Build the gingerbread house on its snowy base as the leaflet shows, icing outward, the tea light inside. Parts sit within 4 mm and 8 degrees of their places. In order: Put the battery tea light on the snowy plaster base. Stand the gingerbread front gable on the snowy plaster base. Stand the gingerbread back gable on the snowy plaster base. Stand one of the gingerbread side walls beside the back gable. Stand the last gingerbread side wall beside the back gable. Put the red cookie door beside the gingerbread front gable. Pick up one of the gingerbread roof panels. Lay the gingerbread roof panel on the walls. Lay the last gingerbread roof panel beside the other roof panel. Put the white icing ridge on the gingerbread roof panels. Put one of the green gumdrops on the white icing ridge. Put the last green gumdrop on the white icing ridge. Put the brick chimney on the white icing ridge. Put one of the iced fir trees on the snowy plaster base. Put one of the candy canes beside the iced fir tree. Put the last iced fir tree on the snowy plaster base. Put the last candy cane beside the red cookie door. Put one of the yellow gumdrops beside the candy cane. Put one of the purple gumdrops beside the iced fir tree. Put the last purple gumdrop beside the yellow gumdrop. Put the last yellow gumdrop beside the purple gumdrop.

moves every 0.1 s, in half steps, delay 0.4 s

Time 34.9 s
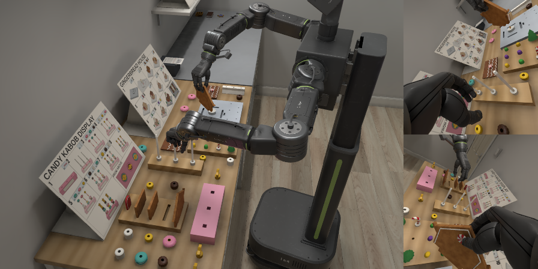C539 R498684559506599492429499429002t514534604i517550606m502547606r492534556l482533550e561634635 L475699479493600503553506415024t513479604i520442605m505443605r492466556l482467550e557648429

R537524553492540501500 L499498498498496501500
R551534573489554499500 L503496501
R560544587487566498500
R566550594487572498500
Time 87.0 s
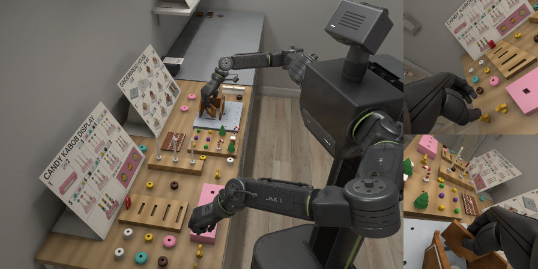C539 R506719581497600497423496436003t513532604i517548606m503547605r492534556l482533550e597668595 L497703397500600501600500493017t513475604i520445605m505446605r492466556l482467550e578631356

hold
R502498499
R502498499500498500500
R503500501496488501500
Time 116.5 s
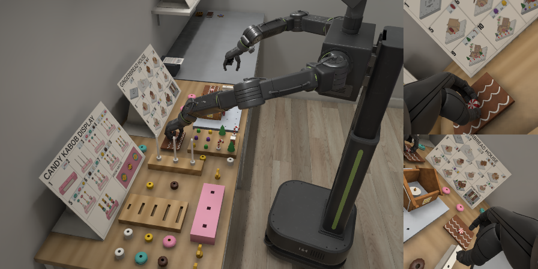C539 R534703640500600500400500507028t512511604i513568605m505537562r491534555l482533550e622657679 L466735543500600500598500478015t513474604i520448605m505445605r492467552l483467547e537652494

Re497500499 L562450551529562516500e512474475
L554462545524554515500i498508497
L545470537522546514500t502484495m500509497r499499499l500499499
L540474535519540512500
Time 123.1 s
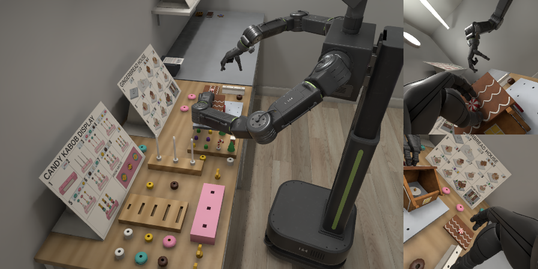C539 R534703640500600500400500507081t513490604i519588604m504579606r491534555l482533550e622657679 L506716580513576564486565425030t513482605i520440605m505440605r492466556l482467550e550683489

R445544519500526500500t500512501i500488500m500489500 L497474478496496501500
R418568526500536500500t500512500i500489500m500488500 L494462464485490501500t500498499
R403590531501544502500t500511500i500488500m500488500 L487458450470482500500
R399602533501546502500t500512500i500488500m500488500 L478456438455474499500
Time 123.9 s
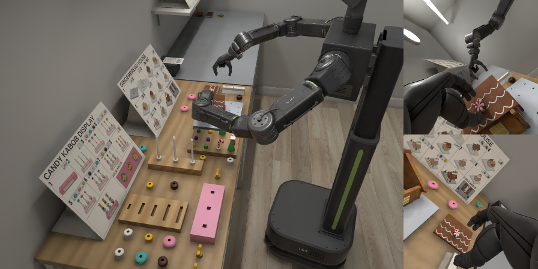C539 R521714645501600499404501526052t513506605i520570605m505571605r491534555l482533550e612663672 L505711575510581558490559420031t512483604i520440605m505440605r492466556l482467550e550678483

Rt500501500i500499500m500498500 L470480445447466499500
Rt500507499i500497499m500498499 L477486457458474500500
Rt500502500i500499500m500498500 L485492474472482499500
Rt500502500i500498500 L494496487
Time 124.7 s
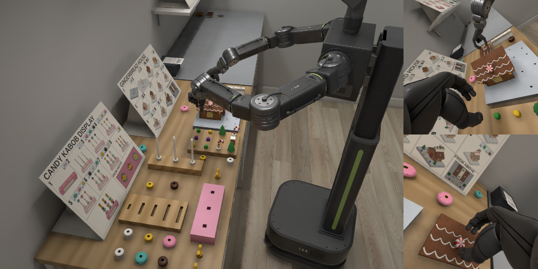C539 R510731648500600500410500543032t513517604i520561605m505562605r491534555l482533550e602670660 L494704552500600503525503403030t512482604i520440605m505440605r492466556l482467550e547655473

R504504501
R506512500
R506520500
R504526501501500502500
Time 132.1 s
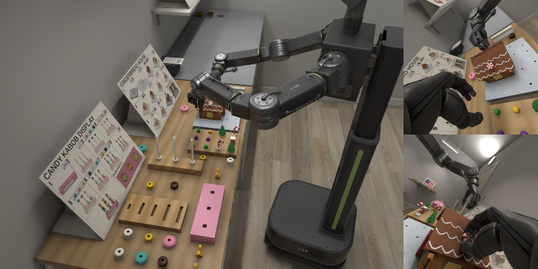C539 R511716606490575435460437433015t513526604i520554605m505555604r492535548l482535543e593679640 L493704552500600500527500404030t512482604i520440605m505440605r492466556l482467550e547655474

Rt500496500i500503500m500503500
Rt500496500m500501500
R507496502
R507488508
R508478518t500498500m500501500r500500502l500500501
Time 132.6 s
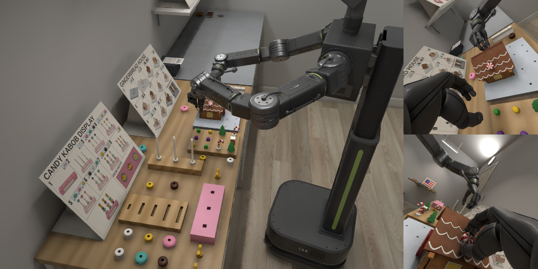C539 R511716606490575435460437433022t513524604i520558605m505558605r492535548l482535543e593679640 L493703552500600500527500404030t512482604i520440605m505440605r492466556l482467550e547655474

R514472533506498500500i500501500r500498503l500498502
R525470548516494499500r500499505l500499502
R544480572532490500500m500501500r500500503l501498503e531478572
R561492591544486500500r500500502l501499504
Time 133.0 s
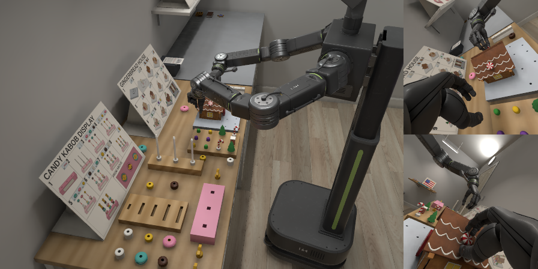C539 R511716607490575435460437433026t513520604i520559605m505558605r492535548l482535543e593679640 L493704552500600500527500404030t512482604i520440605m505440605r492466556l482467550e547655474

R574506605552484499500r500500502e547462592
R580518610557482499500l500500502e551456586
R581530607559480499500r500500502e550446578
R581540605558480497500l500500501e547454564
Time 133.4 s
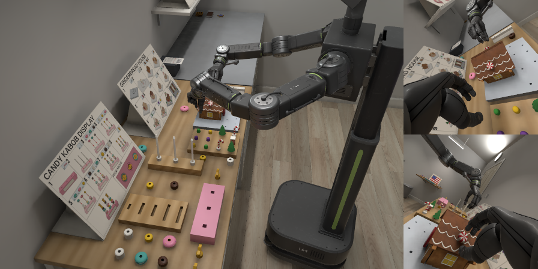C539 R516712616493583444463446425028t513519604i520560605m505560605r492534552l482533547e596678648 L493704552500600500527500404030t512482604i520440605m505440605r492466556l482467550e547655474

R575550595554482496500e544468548
R566556581546484499500e537486534
R546558554532490500500
R525552529516494499500
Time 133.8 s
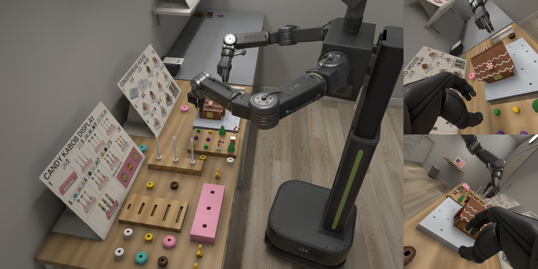C539 R529716635497596474471474408029t513519604i520560605m505560605r492533555l482532549e606671664 L493703552500600500527500404030t512482604i520440605m505440605r492466556l482467550e547655474

R510536511
hold
hold
hold
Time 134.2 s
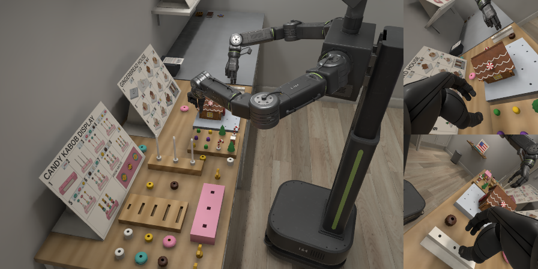C539 R539726649500600498479498402029t513519604i520560605m505560605r492533555l482532550e614667672 L493703552500600500527500404030t512482604i520440605m505440605r492466556l482467550e547654474

hold
hold
R499498498
hold
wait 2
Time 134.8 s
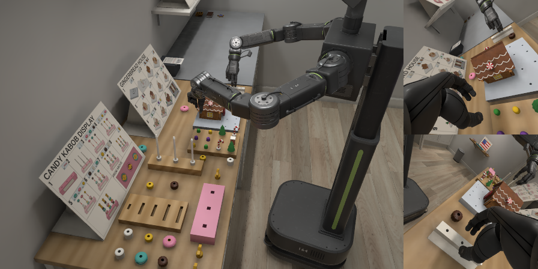C539 R540729650500600500479500402029t513519604i520560605m505560605r492533555l482532550e614669671 L493703552500600500527500404030t512482604i520440605m505440605r492466556l482467550e547654474

R500508500501500502500
R500518500
R500526500503500501500
R502530499
R503528501
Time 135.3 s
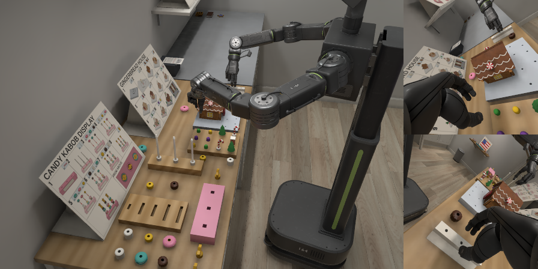C539 R539729649501600500479500402029t513519604i520560605m505560605r492533555l482532550e613669671 L493703552500600500527500404030t512482604i520440605m505440605r492466556l482467550e547654474

R503524501
R502514499
hold
hold
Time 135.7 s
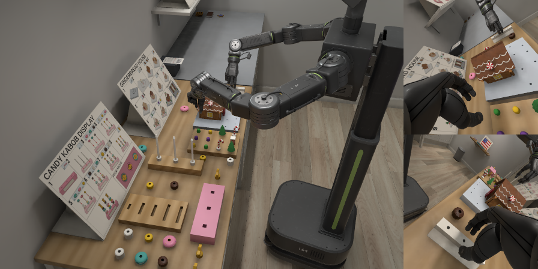C539 R539733650500600501479501402029t513519604i520560605m505560605r492533555l482532550e612670669 L493703552500600500527500404030t512482604i520440605m505440605r492466556l482467550e547654474

hold
Rt500501500i500498500m500498500
Rt500504500i500496500m500493500
Ri500496500m500496500
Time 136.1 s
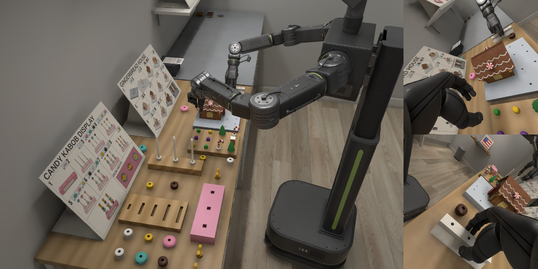C539 R539736650500600501479501402029t513519604i520560605m505560605r492533555l482532550e612672668 L493703552500600500527500404030t512482604i520440605m505440605r492466556l482467550e547654474

Ri500496500m500496500
Rt500503500i500496500m500496500
Ri500496500
Rt500499500i500498500m500501500
Rt500506499i499498499m500498499
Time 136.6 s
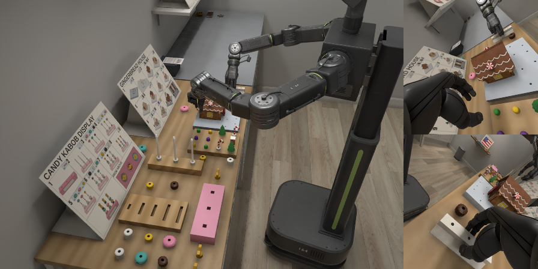C539 R539736650500600501479501402022t513522604i520557605m505555605r492533555l482532550e612672668 L493703552500600500527500404030t512482604i520440605m505440605r492466556l482467550e547654474

Rt501513497i499496499m499495498r500500498l500500498
Rt501518495i499493498m499492497l501500498
R502496499t501516495r500500497
R502484499t501516495i499490497m500491497l501501498
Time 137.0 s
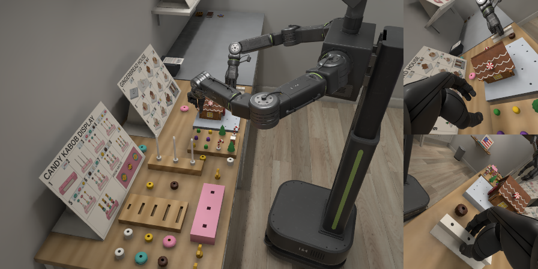C539 R539736650500600501479501402018t513522604i520553605m506553605r492533555l482532550e612672668 L493703552500600500527500404030t512482604i520440605m505440605r492466556l482467550e547654474

R501468497r500500498
R493448481i499491497r500500498l500500498
R483434462r500500498l500500498
R466420433e464466489
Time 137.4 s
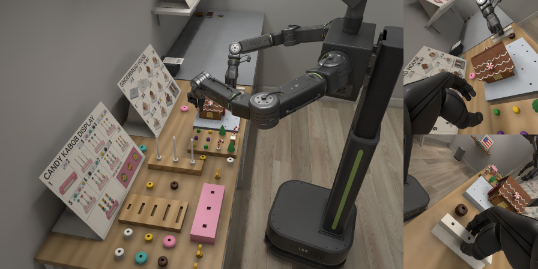C539 R539736650500600501479501402015t513525604i520553605m505553605r492533553l483532548e612672668 L493703552500600500527500404030t512482604i520440605m505440605r492466556l482467550e547654474

R454414410t502517494r500500498l500500498e452462476
R446412392e441462463
R443416384e434464451
R442420380e430464439
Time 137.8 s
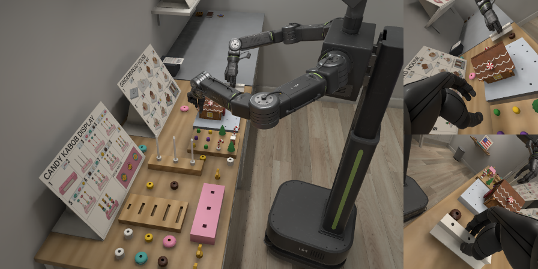C539 R537729647500600501479501402015t513525604i520552605m505553605r492533550l483533546e612669669 L493703552500600500527500404030t512482604i520440605m505440605r492466556l482467550e547654474

R440424381r500501499l500501499e426466426
R439428379e426464415
R439434377e426466401
R439444379e430468389
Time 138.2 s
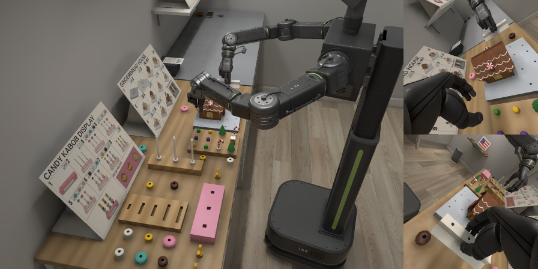C539 R528715630500600501479501402015t513525604i520552605m505553605r492533549l482533544e603663665 L493704552500600500527500404030t512482604i520440605m505440605r492466556l482467550e547655474

R444458386r499501499l500501500e438474382
R461488418e457486407
R479514452e477500438
R494522483e490504470
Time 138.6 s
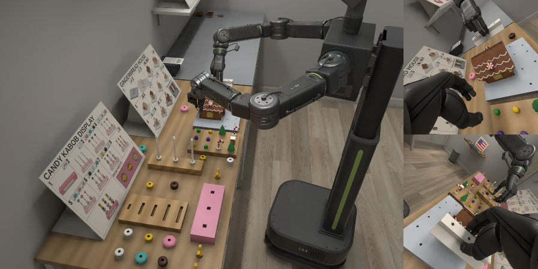C539 R517702610500600501479501402015t513525604i520552605m505553605r492534548l482534543e591656651 L493703552500600500527500404030t512482604i520440605m505440605r492466556l482467550e547654474

hold
hold
hold
hold
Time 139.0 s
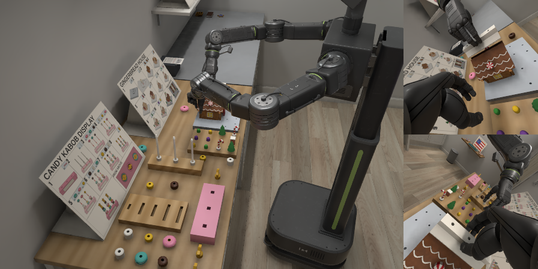C539 R509699594501600501480501402015t513525604i520552605m505553605r491535547l482535543e582653635 L493704551500600500527500404030t512482604i520440605m505440605r492466556l482467550e547655474

hold
hold
R506498504
hold
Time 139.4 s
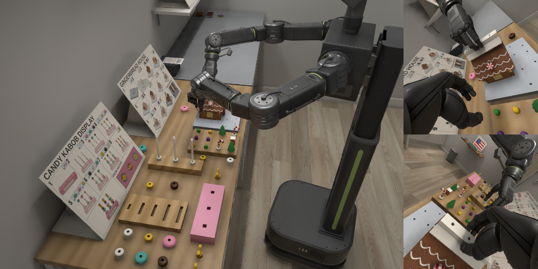C539 R508701593500600501479501402015t513525604i520552605m505553605r491535547l482535543e582654634 L493703552500600500527500404030t512482604i520440605m505440605r492466556l482467550e547654474

hold
hold
hold
R506500500
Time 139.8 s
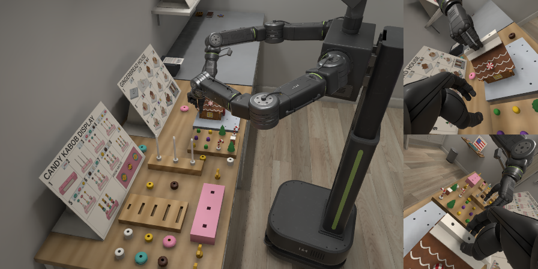C539 R508701593500600501479501402015t513525604i520552605m505553605r491535547l482535543e582654634 L493704552500600500527500404030t512482604i520440605m505440605r492466556l482467550e547654474

R506506500501498502500
R506510500
R504512501
R504510499501500502500
R504510499
R504508501
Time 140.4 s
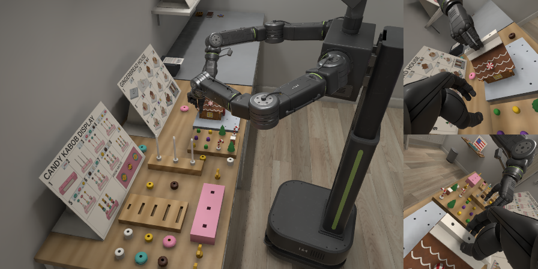C539 R508701593500600501480501402015t513525604i520552605m505553605r491535547l482535543e582654635 L493704552500600500527500404030t512482604i520440605m505440605r492466556l482467550e547654474

R504508501
R504506501
R504504501
hold
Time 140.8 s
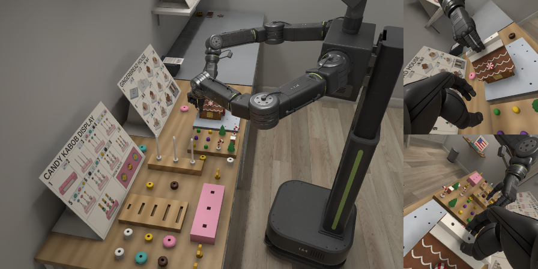C539 R508704593499600502480501402015t513525604i520552605m505553605r491535547l482535543e583655635 L493704552500600500527500404030t512482604i520440605m505440605r492466556l482467550e547654474

hold
hold
Rt501509498i499495499m500495498r500501500
R504500501t500501500i500499500m500499500r500501500
